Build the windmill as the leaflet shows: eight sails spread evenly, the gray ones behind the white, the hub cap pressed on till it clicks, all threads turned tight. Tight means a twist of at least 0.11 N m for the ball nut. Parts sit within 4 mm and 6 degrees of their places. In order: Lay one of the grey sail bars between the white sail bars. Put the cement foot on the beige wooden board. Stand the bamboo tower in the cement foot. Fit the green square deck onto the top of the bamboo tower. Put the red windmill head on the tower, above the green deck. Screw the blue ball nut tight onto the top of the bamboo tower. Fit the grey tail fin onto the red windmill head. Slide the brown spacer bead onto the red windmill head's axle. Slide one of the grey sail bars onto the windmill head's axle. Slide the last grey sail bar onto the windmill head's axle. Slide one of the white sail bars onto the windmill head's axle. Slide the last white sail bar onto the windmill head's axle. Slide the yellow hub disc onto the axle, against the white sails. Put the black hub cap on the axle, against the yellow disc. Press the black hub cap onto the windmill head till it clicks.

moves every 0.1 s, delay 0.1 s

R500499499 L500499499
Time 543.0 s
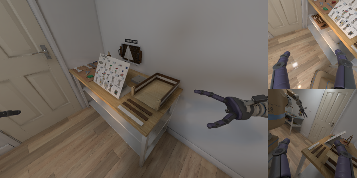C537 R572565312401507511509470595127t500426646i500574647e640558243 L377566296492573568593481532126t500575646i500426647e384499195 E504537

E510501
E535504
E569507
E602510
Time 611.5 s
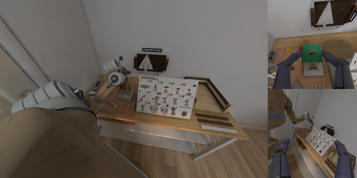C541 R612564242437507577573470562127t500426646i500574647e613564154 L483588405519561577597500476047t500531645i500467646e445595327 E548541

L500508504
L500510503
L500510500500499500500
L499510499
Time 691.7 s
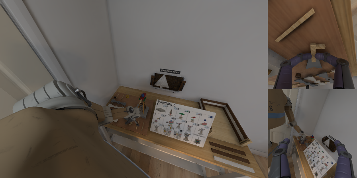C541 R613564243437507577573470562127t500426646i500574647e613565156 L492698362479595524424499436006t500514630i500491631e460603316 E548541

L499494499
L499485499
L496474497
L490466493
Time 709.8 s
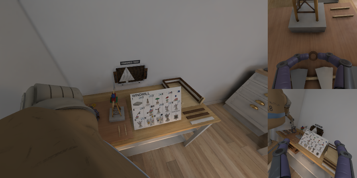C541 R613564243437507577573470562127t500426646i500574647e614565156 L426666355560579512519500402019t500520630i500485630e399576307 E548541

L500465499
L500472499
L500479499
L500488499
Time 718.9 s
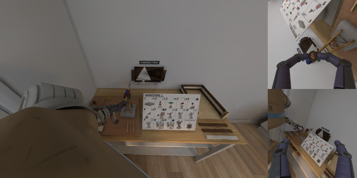C541 R613564243437507577573470562127t500426646i500574647e614565157 L486621352566531569451587508019t500520630i500484631e422595252 E548541

L500499504
L501499508
L501499510
L500499510
L500498509
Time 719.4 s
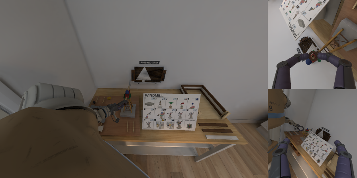C541 R613564243437507577573470562127t500426646i500574647e614565157 L487621355566531569451587508019t500520630i500484631e422597256 E548541

L500499508
L501499506
L500499504
L498499502
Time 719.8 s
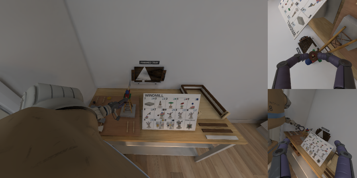C541 R613564243437507577573470562127t500426646i500574647e614565156 L488620358566531569451587508019t500520630i500484631e422598258 E548541

L497499502
L498499502
L500499503
L500500506
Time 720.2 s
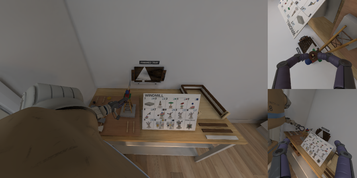C541 R613564243437507577573470562127t500426646i500574647e614565156 L488620359566531569451587508019t500520630i500484631e422598260 E548541

L500499508
L500499506
hold
hold
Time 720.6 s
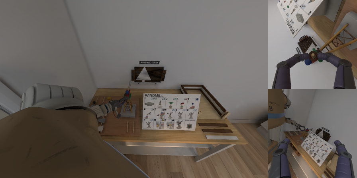C541 R613564243437507577573470562127t500426646i500574647e614565156 L488620362566531569451587508019t500520630i500484631e422599262 E548541

hold
L499499504
L500499509
L501499512
L501499511
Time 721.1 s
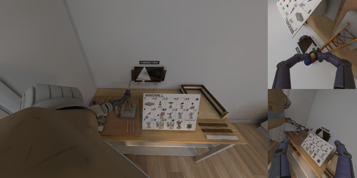C541 R613564243437507577573470562127t500426646i500574647e614565157 L489620364566531569451587508019t500520630i500484631e422600265 E548541

L500499509
L499499506
L499499503
hold
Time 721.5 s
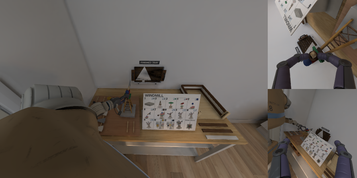C541 R613564243437507577573470562127t500426646i500574647e614565156 L489620367566531569451587508019t500520630i500484631e422601268 E548541

hold
L498499499
L498499498
hold
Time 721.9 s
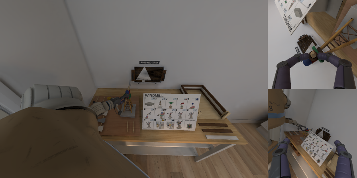C541 R613564243437507577573470562127t500426646i500574647e614565156 L489620367566531569451587508019t500520630i500484631e422601268 E548541

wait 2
Lt500497499i500505498
Lt500500499i500501500
Lt500502500i500498500
Lt500504500i500496500
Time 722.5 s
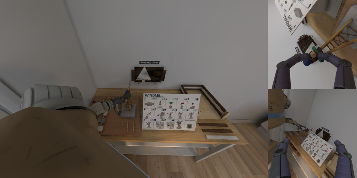C541 R613564243437507577573470562127t500426646i500574647e614565156 L489620367566531569451587508021t500521630i500484631e422601267 E548541

Lt500508501i500490499
Lt500508501i500490500
Lt500502500i500493500
hold
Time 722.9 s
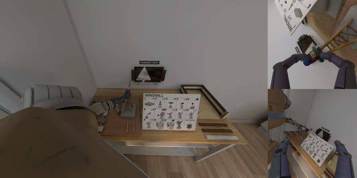C541 R613564243437507577573470562127t500426646i500574647e614565156 L489620367566531569451587508035t500528631i500476631e422601268 E548541

hold
hold
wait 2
L496498489t500505500i500495500
L492497478500500501500
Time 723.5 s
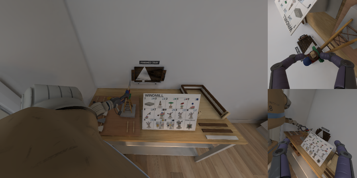C541 R613564243437507577573470562127t500426646i500574647e614565156 L489620367566531569451587508037t500527630i500473631e421600266 E548541

L488497472503501504500
L486498471505502509500t500502500
L480502474507502517500i500499500
L474507479508501524500
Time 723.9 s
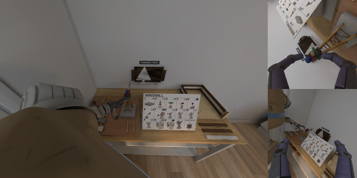C541 R613564243437507577573470562127t500426646i500574647e614565157 L484620356563534569443581512047t500532630i500469631e419594254 E548541

L470510488508500528500
L469512494506499530500
L468514500503499530500
L466515504500499531500
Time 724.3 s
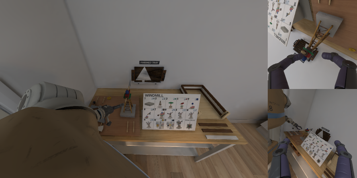C541 R613564243437507577573470562127t500426646i500574647e614565157 L472625351546550574416550519047t500532630i500468631e420590247 E548541

L467515507498500530500
L467515510496500530500
L468514514494501530500
L469514516493502530500
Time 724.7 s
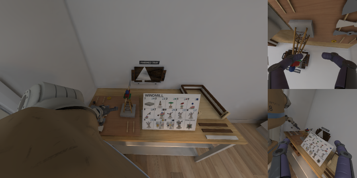C541 R613564243437507577573470562127t500426646i500574647e614565157 L458632354521567571402510519048t500532630i500468631e420594253 E548541

L468515518491503530500e508520533
L470515518489503528500e506518537
L471514520487504527500e499513544
L472514521485506527500e496508550
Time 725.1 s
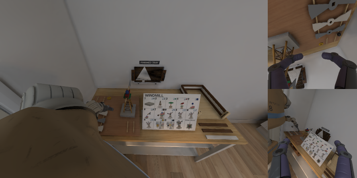C541 R613564243437507577573470562127t500426646i500574647e614565156 L445639361494579561407473525048t500532630i500468631e421600267 E548541

L472512523484507526500e502508551
L473512523483508524500
L475512522481509523500
L478512521480510521500
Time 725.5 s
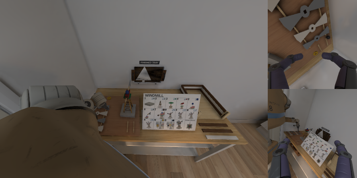C541 R613564243437507577573470562127t500426646i500574647e614565156 L433645370469585544426450544048t500532630i500468631e423603288 E548541

L480511521480511519500
L481511520479512517500
L483511518478513515500
L486511516477515514500
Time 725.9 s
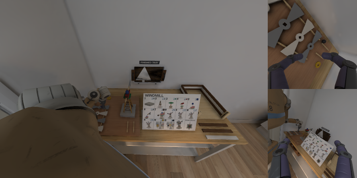C541 R613564243437507577573470562127t500426646i500574647e614565156 L424650378452584525449451571048t500532630i500468631e426600306 E548541

L489510514477516512500
L490510512477517511500
L492510510478517509500
L493510507478518508500
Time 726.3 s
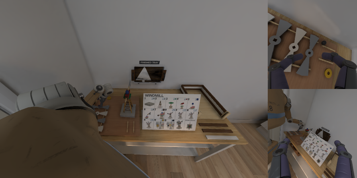C541 R613564243437507577573470562127t500426646i500574647e614565156 L420655384441580510476471593048t500532630i500468631e430594321 E548541

L496508504479517506500
L498508502483515504500
L500512501489510502500
L499514499495505501500
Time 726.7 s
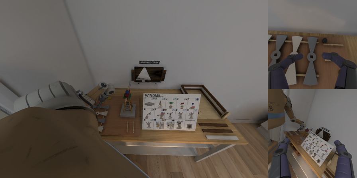C541 R613564243437507577573470562127t500426646i500574647e613565156 L418660386436577502500498600048t500532630i500468631e434589330 E548541

L499509499
hold
L500499499
hold
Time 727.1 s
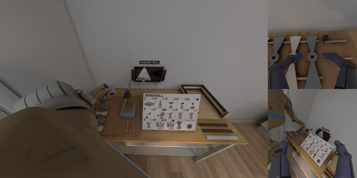C541 R613564243437507577573470562127t500426646i500574647e614565156 L418663386436577502503500600048t500532630i500468631e435589331 E548541

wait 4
L500498498
hold
L500498498
hold
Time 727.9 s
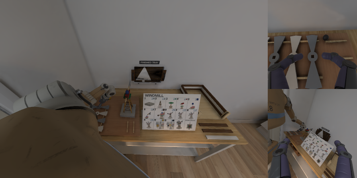C541 R613564243437507577573470562127t500426646i500574647e614565156 L418663385436577502502500600048t500532630i500468631e435589330 E548541

hold
L499505499t500496500i500505500
L498512499
L497516500500501500500i500505500
L497517500t500494500i500505500
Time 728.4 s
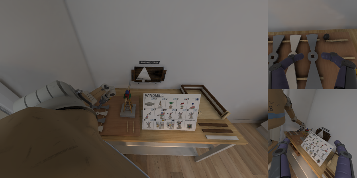C541 R613564243437507577573470562127t500426646i500574647e614565156 L418666385436577502502500600042t500530630i500471631e436589331 E548541

L498516499i500505500
L499512499i500505500
L500506499t500497500i500505500
Li500505500
